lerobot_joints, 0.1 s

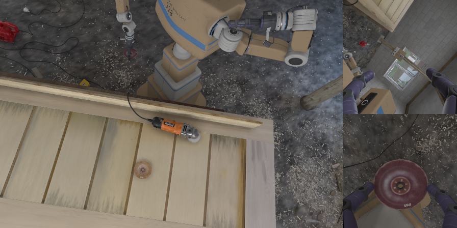R joints 35 45 -106 84 -18 -27 -116, 206 -305 678, 9 11 -99, -66 -74 -14, 93, tips 0 -54 146, 0 56 147. L joints 87 126 -3 119 -39 72 -2, 131 316 1524, 69 -66 -30, 60 28 75, 92, tips 0 55 146, 0 -54 147. Torso joints 617. Camera 747 646 2216, -30 -24 -93, -79 60 10
{"right_j1.pos": 34.8, "right_j2.pos": 44.5, "right_j3.pos": -106.4, "right_j4.pos": 83.8, "right_j5.pos": -17.9, "right_j6.pos": -26.7, "right_j7.pos": -115.7, "right_grip.pos": 74, "right_thumb_x.pos": 0.0, "right_thumb_y.pos": -53.8, "right_thumb_z.pos": 146.0, "right_index_x.pos": 0.0, "right_index_y.pos": 56.2, "right_index_z.pos": 146.6, "left_j1.pos": 86.9, "left_j2.pos": 125.8, "left_j3.pos": -2.7, "left_j4.pos": 118.8, "left_j5.pos": -39.4, "left_j6.pos": 72.2, "left_j7.pos": -1.9, "left_grip.pos": 73, "left_thumb_x.pos": 0.0, "left_thumb_y.pos": 54.7, "left_thumb_z.pos": 146.2, "left_index_x.pos": 0.0, "left_index_y.pos": -53.6, "left_index_z.pos": 146.8, "t1.pos": 616.8}

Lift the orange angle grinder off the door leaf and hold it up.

{"right_j1.pos": 37.8, "right_j2.pos": 48.2, "right_j3.pos": -104.8, "right_j4.pos": 88.8, "right_j5.pos": -15.6, "right_j6.pos": -21.8, "right_j7.pos": -118.3, "right_grip.pos": 62, "right_thumb_x.pos": 0.0, "right_thumb_y.pos": -43.5, "right_thumb_z.pos": 146.0, "right_index_x.pos": 0.0, "right_index_y.pos": 40.2, "right_index_z.pos": 147.6, "left_j1.pos": 86.2, "left_j2.pos": 123.4, "left_j3.pos": 1.0, "left_j4.pos": 118.2, "left_j5.pos": -45.1, "left_j6.pos": 71.8, "left_j7.pos": 24.4, "left_grip.pos": 73, "left_thumb_x.pos": 0.0, "left_thumb_y.pos": 55.0, "left_thumb_z.pos": 146.3, "left_index_x.pos": 0.0, "left_index_y.pos": -53.9, "left_index_z.pos": 146.7, "t1.pos": 616.8}
